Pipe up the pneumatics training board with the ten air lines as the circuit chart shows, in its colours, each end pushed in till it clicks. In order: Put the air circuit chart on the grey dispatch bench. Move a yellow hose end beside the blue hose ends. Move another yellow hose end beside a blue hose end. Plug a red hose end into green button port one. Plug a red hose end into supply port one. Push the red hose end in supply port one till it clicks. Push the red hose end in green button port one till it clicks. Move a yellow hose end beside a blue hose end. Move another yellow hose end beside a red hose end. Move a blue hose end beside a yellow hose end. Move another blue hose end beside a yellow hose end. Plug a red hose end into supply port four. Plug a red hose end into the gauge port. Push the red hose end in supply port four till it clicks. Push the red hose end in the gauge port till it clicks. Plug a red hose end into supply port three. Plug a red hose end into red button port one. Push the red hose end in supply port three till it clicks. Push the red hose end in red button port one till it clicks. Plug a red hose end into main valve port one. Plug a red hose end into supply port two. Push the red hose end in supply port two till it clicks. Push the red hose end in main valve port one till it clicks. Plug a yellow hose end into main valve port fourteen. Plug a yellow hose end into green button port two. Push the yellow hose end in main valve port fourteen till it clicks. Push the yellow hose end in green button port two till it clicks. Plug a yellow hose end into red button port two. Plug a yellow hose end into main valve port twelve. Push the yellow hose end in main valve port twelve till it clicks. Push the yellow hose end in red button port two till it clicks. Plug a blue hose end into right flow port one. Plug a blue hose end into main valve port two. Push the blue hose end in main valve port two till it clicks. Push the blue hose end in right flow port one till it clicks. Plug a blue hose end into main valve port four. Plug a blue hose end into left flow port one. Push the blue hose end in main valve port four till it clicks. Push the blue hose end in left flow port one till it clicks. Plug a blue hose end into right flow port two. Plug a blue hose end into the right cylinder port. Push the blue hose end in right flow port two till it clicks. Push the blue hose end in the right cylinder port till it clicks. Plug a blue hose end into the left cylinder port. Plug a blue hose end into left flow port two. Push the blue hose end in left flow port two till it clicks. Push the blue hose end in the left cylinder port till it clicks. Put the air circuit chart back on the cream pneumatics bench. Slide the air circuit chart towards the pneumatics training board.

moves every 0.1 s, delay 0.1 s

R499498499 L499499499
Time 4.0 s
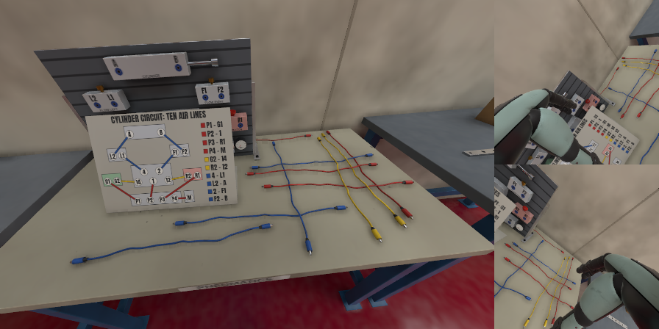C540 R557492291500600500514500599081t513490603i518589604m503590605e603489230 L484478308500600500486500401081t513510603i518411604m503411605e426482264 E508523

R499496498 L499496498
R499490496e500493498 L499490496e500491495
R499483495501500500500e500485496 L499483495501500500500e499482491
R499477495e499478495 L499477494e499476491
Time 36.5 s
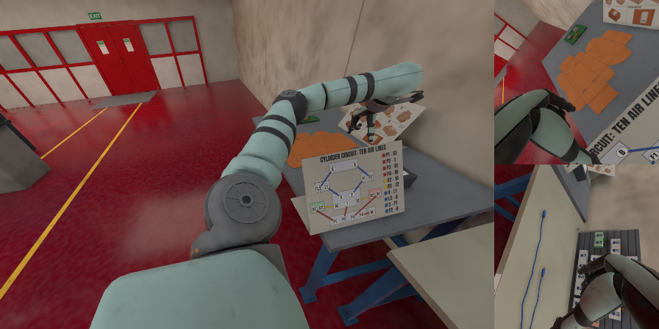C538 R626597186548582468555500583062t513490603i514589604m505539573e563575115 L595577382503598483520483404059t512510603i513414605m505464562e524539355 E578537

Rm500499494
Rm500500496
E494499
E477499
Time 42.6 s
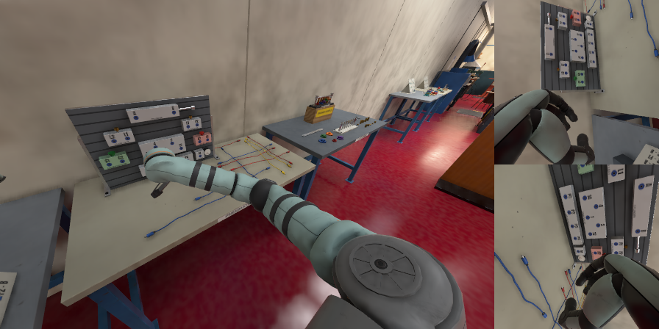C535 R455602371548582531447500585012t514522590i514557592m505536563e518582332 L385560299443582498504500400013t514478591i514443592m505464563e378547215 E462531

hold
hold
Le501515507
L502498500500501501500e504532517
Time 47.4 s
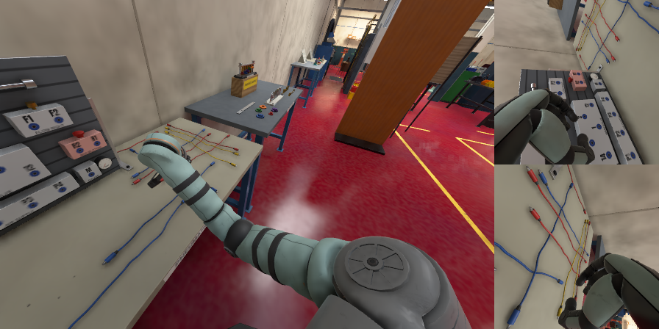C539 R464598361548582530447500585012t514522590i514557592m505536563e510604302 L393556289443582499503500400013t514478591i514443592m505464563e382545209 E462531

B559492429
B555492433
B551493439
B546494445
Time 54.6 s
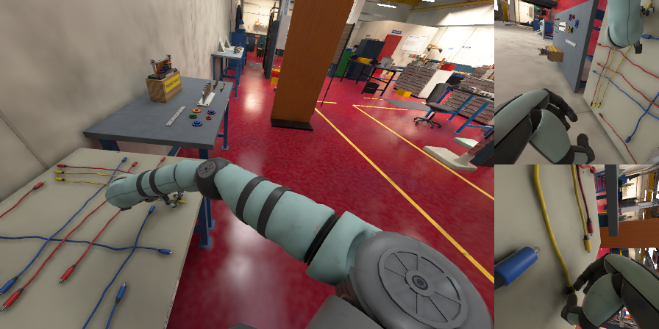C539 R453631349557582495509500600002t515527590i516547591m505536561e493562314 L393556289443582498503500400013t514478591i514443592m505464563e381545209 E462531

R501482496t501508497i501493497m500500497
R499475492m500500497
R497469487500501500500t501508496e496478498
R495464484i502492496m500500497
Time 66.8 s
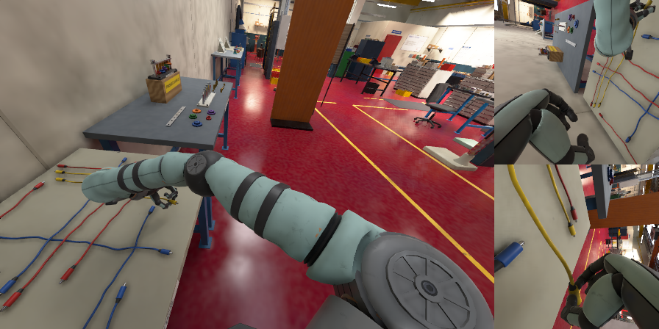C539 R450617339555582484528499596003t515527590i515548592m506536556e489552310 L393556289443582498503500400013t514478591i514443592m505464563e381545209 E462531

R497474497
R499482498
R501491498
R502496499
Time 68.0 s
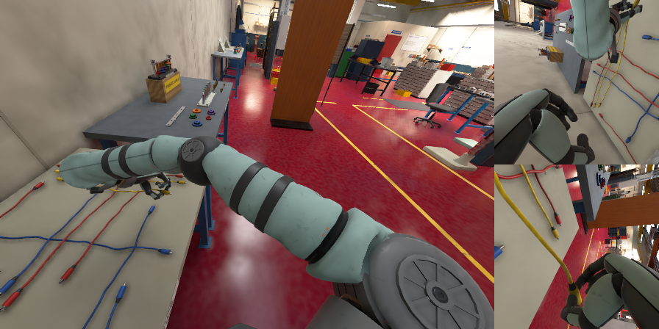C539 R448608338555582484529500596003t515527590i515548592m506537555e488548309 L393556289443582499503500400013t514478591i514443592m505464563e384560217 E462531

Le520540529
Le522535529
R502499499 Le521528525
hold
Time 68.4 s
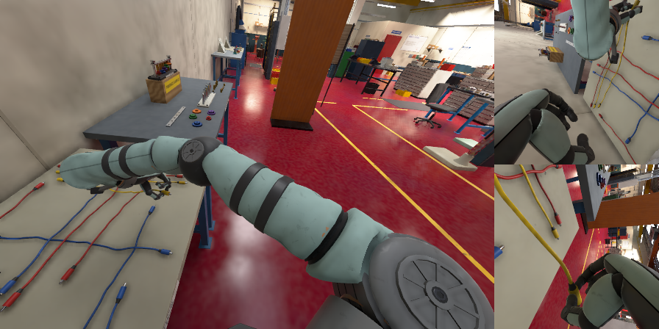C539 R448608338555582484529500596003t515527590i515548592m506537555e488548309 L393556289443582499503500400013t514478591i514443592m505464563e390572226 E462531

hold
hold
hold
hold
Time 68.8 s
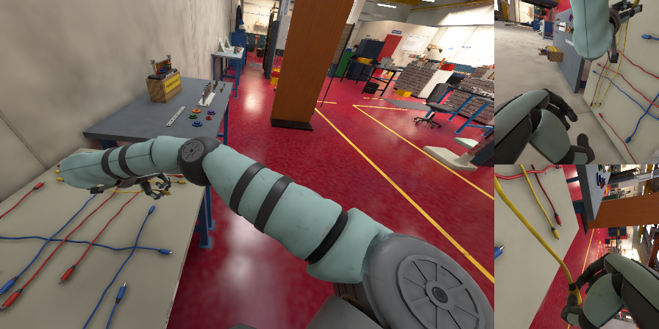C539 R448608338555582484529500596003t515527590i515548592m506537555e488548309 L393556289443582498503500400013t514478591i514443592m505464563e392575229 E462531

R502498499500497500500 L502502501
R502498499500493501500 L503508504500499500500
R502498499500487501500 L504515508500498500500e511517506
R501499498500482500500 L505521511500498500500e508517502
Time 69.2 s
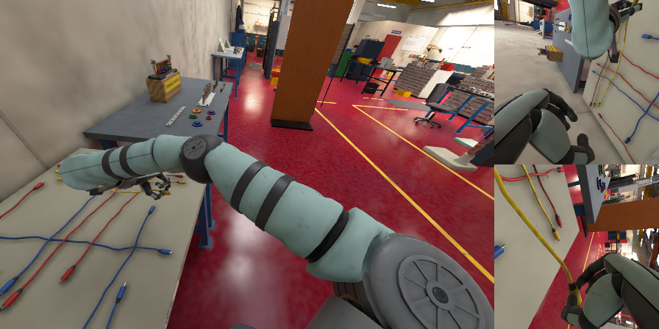C539 R448608338556582487524499597003t515527590i515548592m506537555e489546310 L393558290443582498504500400013t514478591i514443592m505464563e394577230 E462531

R501498497500479500500 L505526512500498501500e506516498
R502498497500478500500 L505528513500498501500e507516498
R502498498500477500500 L506529514500498500500
R502499498499477500500t501503499 L506530515501497500500
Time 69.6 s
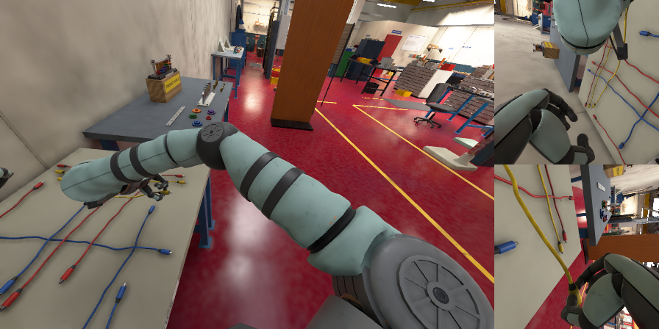C539 R448608338557582507488499599003t515527590i515548592m506537555e497543318 L395572296443582495508500400013t514478591i514443592m505464563e398586229 E462531

R502499498499477500500i501496498m500500499 L505529515501497500500
R502499498500476500500 L505530514500498500500
R502499497500476500500i500497499 L505530514500498500500
R502498497500477500500i500497498 L505529514501497500500e510512500
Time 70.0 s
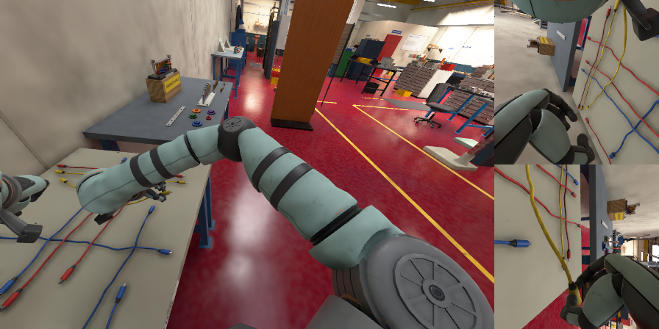C539 R448608338551582527453500588003t515527590i516548592m506537554e506543325 L396586303443582493512499401013t514478591i514443592m505464563e401592229 E462531

R503498498500479500500 L504527513e509511501
R503499499499481501500 L504524511500498500500e505506501
R502500499499486500500 L503517508
R502498499500491500500m500500501 L502510505
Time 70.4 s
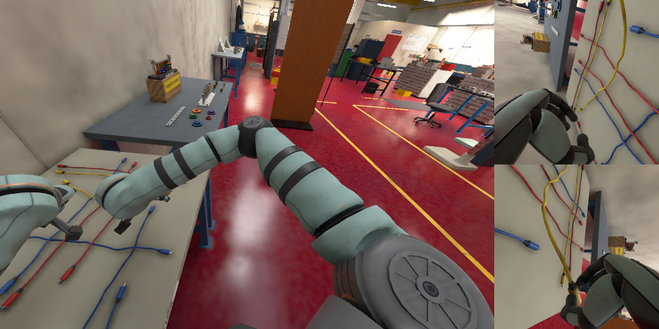C539 R448608337540582541428500570003t516527590i515548591m506537554e514545330 L397598309443582491516500401013t514478591i514443592m505464563e404595229 E462531

L501504501
R501498499500499500500
L501498499
hold
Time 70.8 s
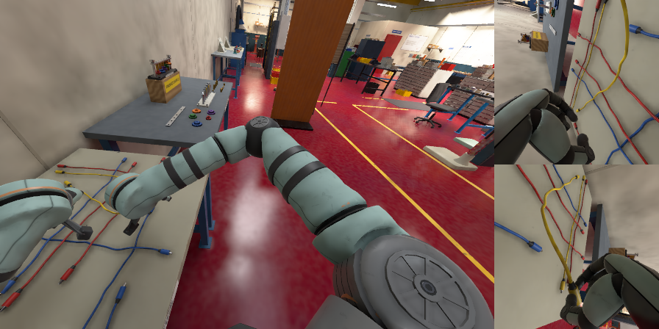C539 R449608338537582543424500565003t516527590i515548591m506537555e515545331 L398600310443582491516500401013t514478591i514443592m505464563e404595229 E462531

hold
hold
R500499499
hold
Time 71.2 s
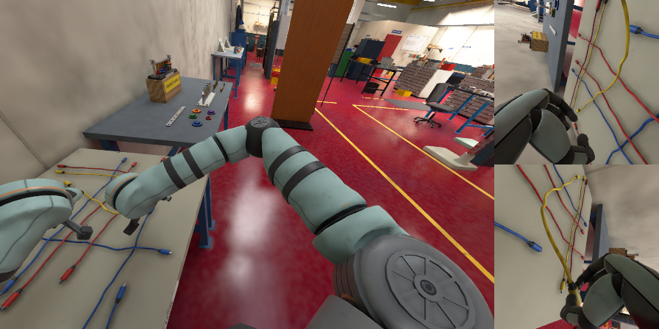C539 R449608337538582543424500565003t516527590i515548591m506537555e515545331 L398600310443582491516500401013t514478591i514443592m505464563e404595229 E462531

R500499499
hold
hold
hold
B505496500
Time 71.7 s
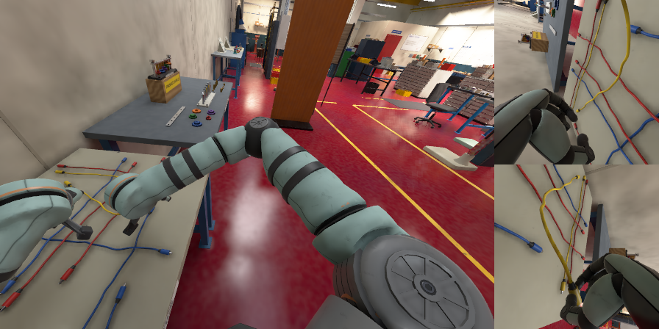C539 R448608337538582543424500565003t516527590i515548591m506537555e515545330 L398600310443582491516500401013t514478591i514443592m505464563e404595229 E462531

B514489500
B525482500
B534475500
B542470500
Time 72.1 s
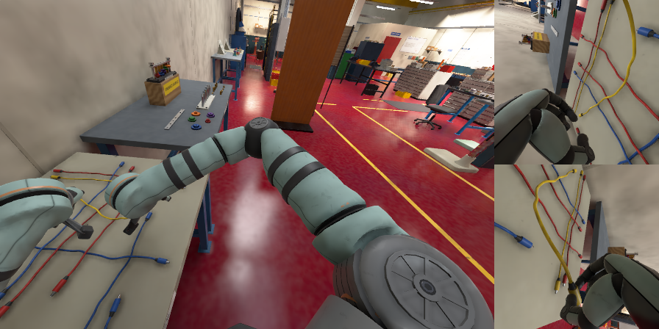C539 R448608339538582543424500565003t516527590i515548591m506537555e515546332 L397600311444582491516500401013t514478591i514443592m505464563e404595231 E462531

B547466500
B548464500
B548464500
B545467500
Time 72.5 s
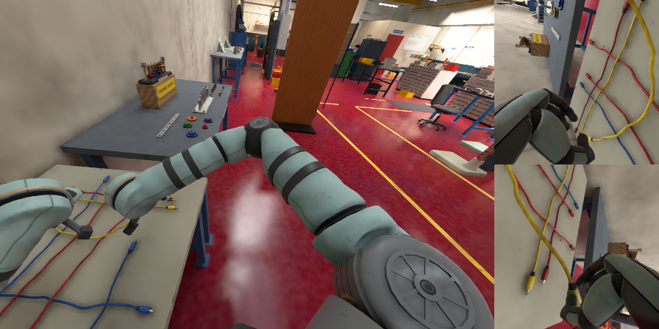C539 R448608337538582543424500565003t516527590i515548591m506537555e515545330 L398600310443582491516500401013t514478591i514443592m505464563e404595228 E462531

B540471500
B533476500
R500497497 B523483500
B513490500
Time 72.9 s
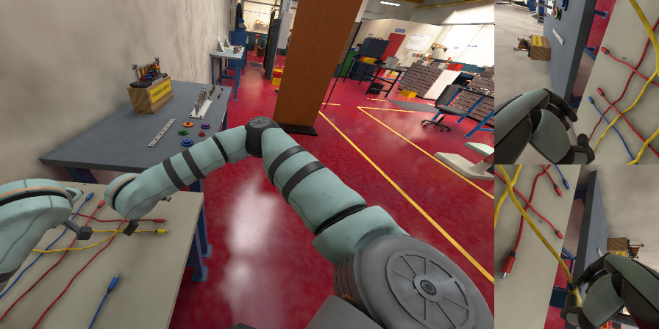C540 R449608337538582543424501566003t516527590i515548591m506537555e515545328 L398600309443582490516499401013t514478591i514443592m505464563e404595227 E462531

hold
hold
hold
hold
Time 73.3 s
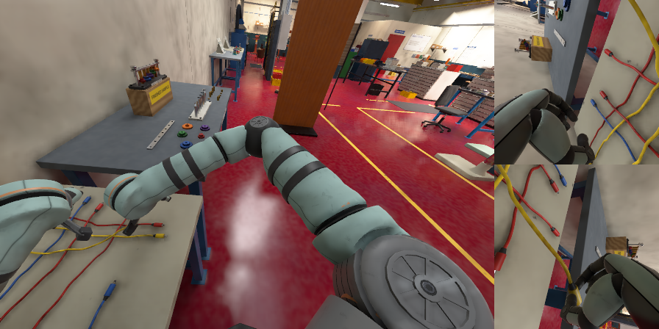C539 R448608338537582543424500565003t516527590i515548591m506537555e515545331 L398600310443582491516500401013t514478591i514443592m505464563e404596230 E462531

hold
hold
hold
hold
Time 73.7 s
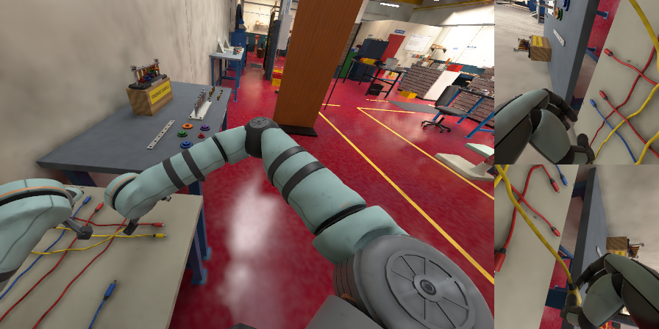C539 R448608337538582543424500565003t516527590i515548591m506537555e515545330 L398600310443582491516500401013t514478591i514443592m505464563e404595229 E462531

hold
hold
Rt499503499
hold
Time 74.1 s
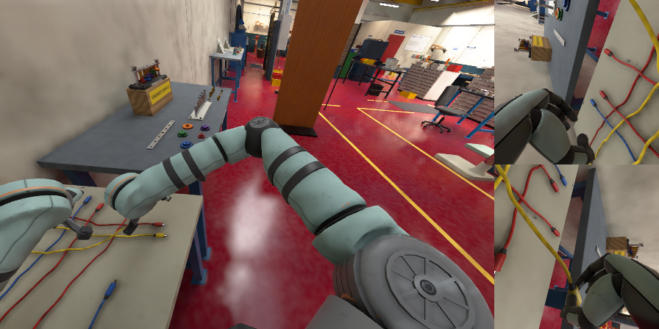C539 R448608338538582543424500565003t515527590i515548591m506537555e515545330 L398600310444582491516500401013t514478591i514443592m505464563e404595229 E462531

B502498507
B505495520
B509491534
B513488547
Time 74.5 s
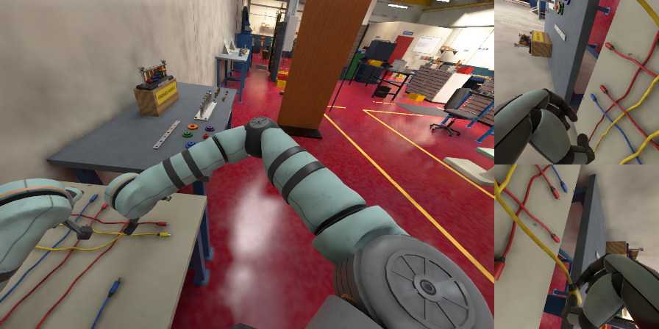C539 R448608338538582543424500565003t515527590i515548591m506537555e516545330 L398600310443582491516500401013t514478591i514443592m505464563e404595230 E462531

B516485558
B518483566
B519483570
B519483570
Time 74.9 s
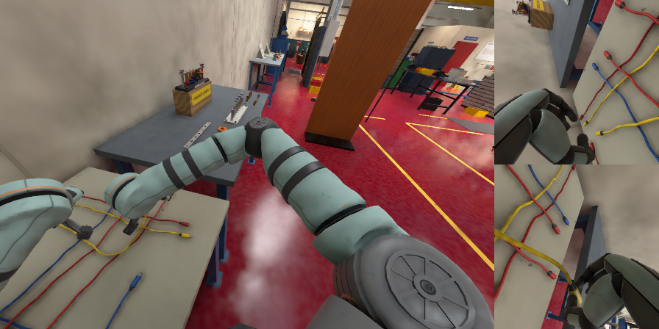C539 R448608338538582543424500565003t514527590i515548591m506537555e514545330 L397600310443582491516500401013t514478591i514443592m505464563e403595229 E462531

B518483567
B517485561
B514487552
B510490539
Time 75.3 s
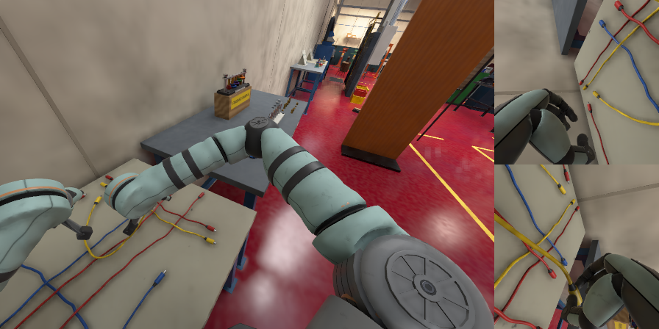C539 R448608337538582543424500565003t514527590i515548591m506537555e517545329 L398600310443582491516500401013t514478591i514443592m505464563e404595230 E462531

B507494525
B504497512
B506497513
B513495527
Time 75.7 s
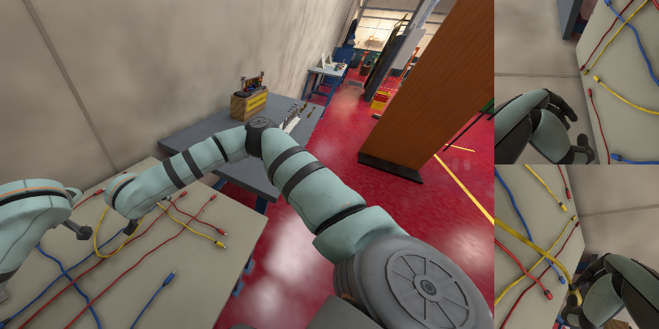C539 R448608337538582543424500565003t514527590i515548591m506537555e515545330 L398600310443582491516500401013t514478591i514443592m505464563e404595229 E462531

B521493541
B524491547
B521492542
B514495528
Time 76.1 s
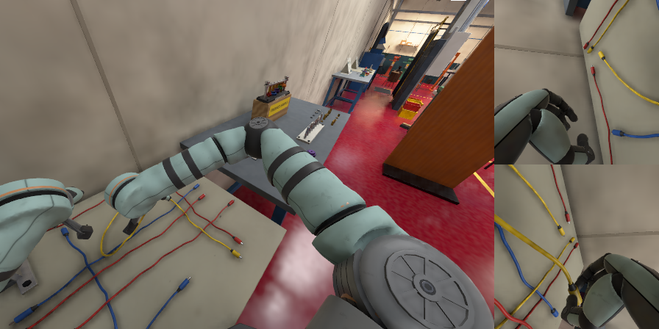C539 R448609337538582543424501566003t514527590i515548591m506537555e515545329 L398601310444582490516499401013t514478591i514443592m505464563e404595228 E462531

hold
hold
hold
hold
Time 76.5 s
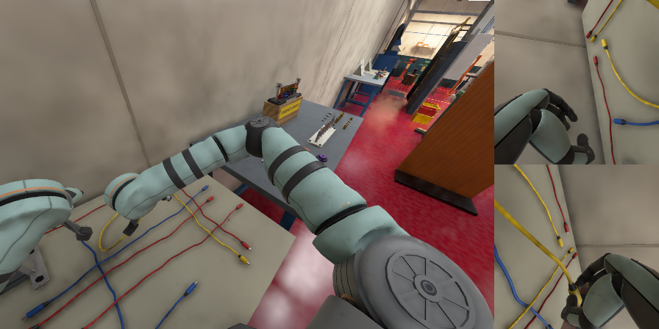C539 R449607337537582543424500565003t514527590i515548591m506537555e515545331 L398600310443582491516500401013t514478591i514443592m505464563e404596229 E462531

hold
hold
hold
hold
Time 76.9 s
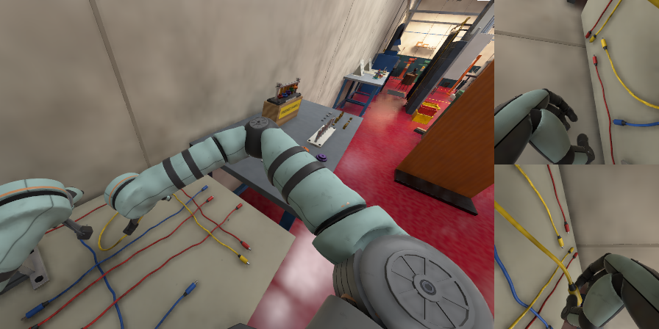C539 R448608337538582543424500565003t514527590i515548591m506537555e515545330 L398600310444582491516500401013t514478591i514443592m505464563e404595228 E462531

hold
hold
L504500503500503500500
L508502506500507500500
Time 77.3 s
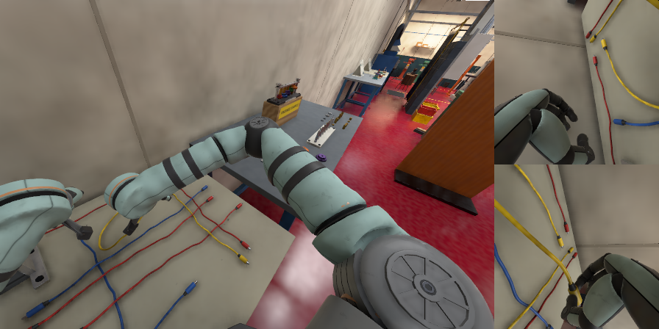C539 R448608338538582543424500565003t514527590i515548591m506537555e515545331 L398600311443582492514500401013t514478591i514443592m505464563e404595229 E462531

L511505512500513500500
L514508519500519500500
L515510524500522500500
Rt501503498i500498499 L516511527501524500500
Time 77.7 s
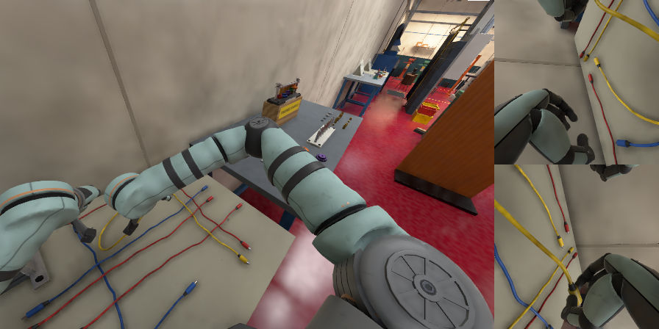C539 R448608338538582543424500565003t514527590i515548591m506537555e515545331 L404604319443582506489499401013t514478591i514443592m505464563e402593229 E462531

L517511529501526500500
L517511528501526499500
L517512527500526499500
L518512528500526499500
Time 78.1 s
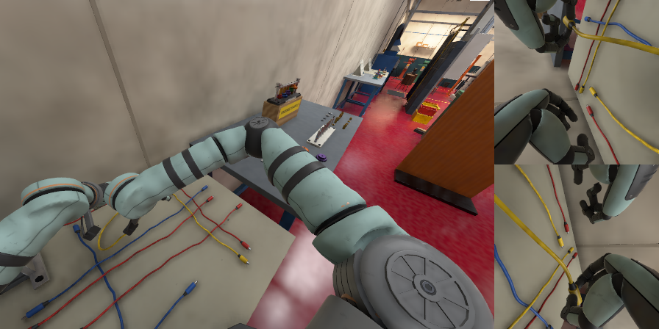C539 R448608338538582543424500565003t515527590i515549591m506537555e515545330 L411610333449582527452499412013t514478591i514443592m505464563e402589233 E462531

L519514528501524499500
L518517528501522500500
L517519527501519500500
L516520525501515499500
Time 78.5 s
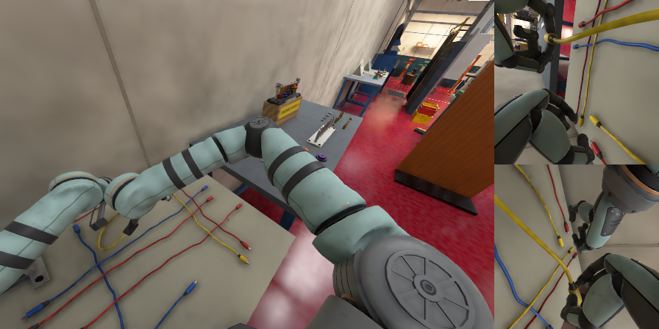C539 R448608338538582543424500565003t515527590i515549591m506537555e515545330 L418617344459582540428499430013t514478591i514443592m505464563e406587239 E462531

L513517518501510499500
L509511511501506500500
Rt500503499i500497499 L505504504
L502499500
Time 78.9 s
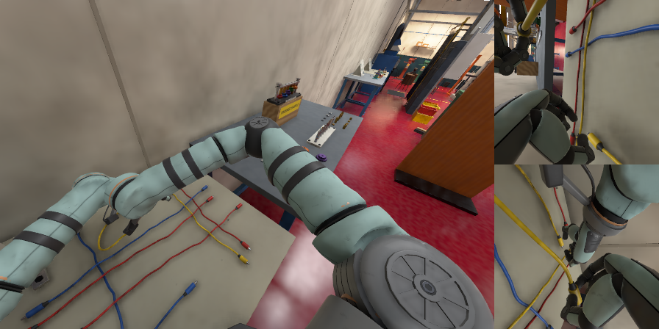C539 R448608337538582543424500565003t515527590i515549591m506537555e515545330 L423624352466582546420500440013t514478591i514443592m505464563e414586246 E462531

hold
hold
R506496499500503500500 L500494499
R513492500500506500500 L501489499
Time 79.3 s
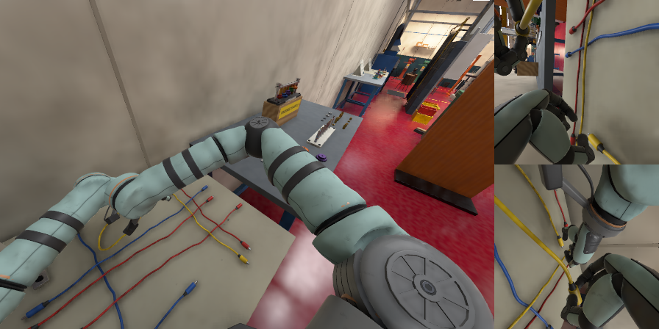C539 R449608337538582542426500567003t515527590i515548592m506537555e515545330 L423623352466582546420500440013t514478591i514443592m505464563e414585247 E462531

R523487501500511500500 L501482498500499500500
R531483501500516500500 L501478498500498500500
R537481501500519500500t501504499i501496499m500500499 L504480499500494500500
R540479501500521499500t501505498i501495498 L506485500500488500500
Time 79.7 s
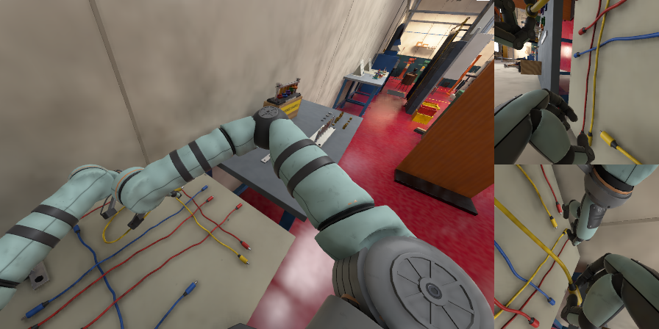C539 R462602338546583533442500581003t515527590i515548592m506537555e520537332 L423616352464582544423500437013t514478591i514443592m505464563e413583247 E462531

R541478501500521499500t501506498i501494497m500500498 L507493501500483500500
R541477501500519499500i501494497 L509499501500479500500
R541476499500515499500t501507497i501493496 L509502501500479500500
R539476497500511499500t501508497 L508502501501481501500
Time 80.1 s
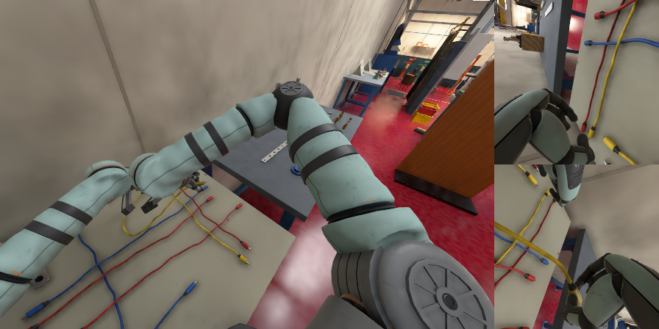C539 R478594338552583521463500593003t515527590i515548592m506537553e526527331 L426615353454582533441500419013t514478591i514443592m505464563e415583249 E462531

R537475495500507499500i502492496m500501500 L506501500501486501500
R535474493 L503500499500492500500
R534474492 L501499499
R534476492
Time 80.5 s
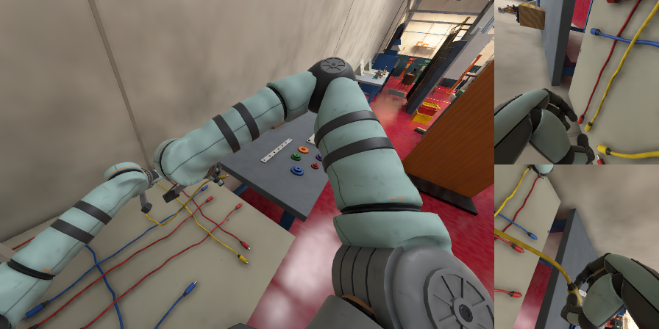C539 R494583336554583517470500595003t515528590i517548592m506538553e539516329 L427616353449582525456500410013t514478591i514443592m505464563e420585251 E462531

R533482496
R530490501
R526503509e529514504
R522514517
